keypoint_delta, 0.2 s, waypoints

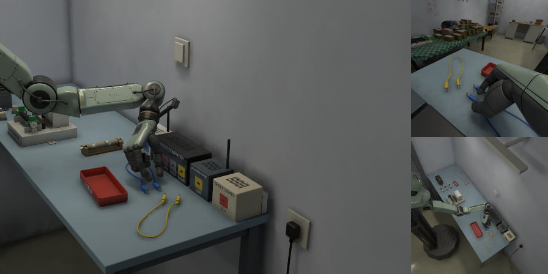R -128 707 1505, 39 86 -31, -68 4 -73, 10, tips 20 36 149, 21 78 150, 8 52 90, -13 48 79. Base. Camera 747, 1 36 93, 100 -4 0

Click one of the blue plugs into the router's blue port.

R512508489491505497482503493t499497500i500500500m500500500r500500500 B500500500
